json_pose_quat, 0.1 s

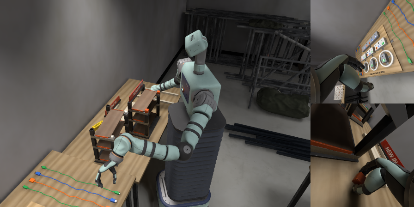R 261 -535 14, 0 0 -100, 96 27 0, 34, tips 12 16 104, 18 62 105, 3 63 105. L 565 542 432, -5 45 -89, -99 -13 -2, 44, tips 13 -11 105, 18 -67 105, 4 -67 105. Base. Camera 461 1197 1336, -13 -80 -59, -99 15 1
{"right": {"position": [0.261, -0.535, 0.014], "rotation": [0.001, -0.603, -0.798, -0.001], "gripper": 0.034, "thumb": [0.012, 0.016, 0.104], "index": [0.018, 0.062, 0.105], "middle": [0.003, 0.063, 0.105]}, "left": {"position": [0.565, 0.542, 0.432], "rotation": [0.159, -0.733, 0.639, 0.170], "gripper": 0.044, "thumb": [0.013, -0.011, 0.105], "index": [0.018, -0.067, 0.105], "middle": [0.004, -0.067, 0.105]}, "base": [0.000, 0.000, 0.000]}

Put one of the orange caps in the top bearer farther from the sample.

{"right": {"position": [0.261, -0.536, 0.015], "rotation": [0.000, -0.603, -0.797, 0.000], "gripper": 0.015, "thumb": [0.013, 0.026, 0.104], "index": [0.018, 0.053, 0.105], "middle": [0.003, 0.052, 0.105]}, "left": {"position": [0.565, 0.542, 0.433], "rotation": [0.159, -0.733, 0.639, 0.169], "index": [0.017, -0.067, 0.105]}}
